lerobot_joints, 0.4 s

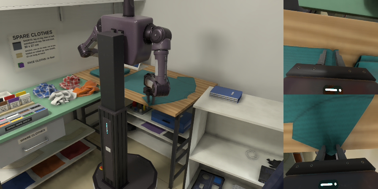R joints -14 15 -50 102 25 -78 25, 266 -32 815, 8 1 -100, 3 -100 0, 35. L joints -11 48 -1 81 -62 -37 67, 358 453 814, 9 1 -100, -3 100 0, 28. Torso joints 880. Base. Camera -1056 -983 1661, 71 56 -43, 63 -78 2
{"right_j1.pos": -14.5, "right_j2.pos": 14.7, "right_j3.pos": -49.8, "right_j4.pos": 102.5, "right_j5.pos": 25.5, "right_j6.pos": -77.6, "right_j7.pos": 24.6, "right_grip.pos": 32, "left_j1.pos": -11.1, "left_j2.pos": 47.8, "left_j3.pos": -0.7, "left_j4.pos": 81.5, "left_j5.pos": -61.6, "left_j6.pos": -37.0, "left_j7.pos": 67.2, "left_grip.pos": 26, "t1.pos": 879.9, "forward.pos": 0.0, "left.pos": 0.0, "turn_left.pos": 0.0}

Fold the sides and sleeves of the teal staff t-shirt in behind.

{"right_j1.pos": -14.4, "right_j2.pos": 14.3, "right_j3.pos": -49.2, "right_j4.pos": 101.7, "right_j5.pos": 25.0, "right_j6.pos": -77.2, "right_j7.pos": 24.3, "right_grip.pos": 23, "left_j1.pos": -11.0, "left_j2.pos": 47.3, "left_j3.pos": -1.1, "left_j4.pos": 81.7, "left_j5.pos": -61.2, "left_j6.pos": -37.5, "left_j7.pos": 67.3, "left_grip.pos": 13, "t1.pos": 879.5, "forward.pos": 0.0, "left.pos": 0.0, "turn_left.pos": 0.0}
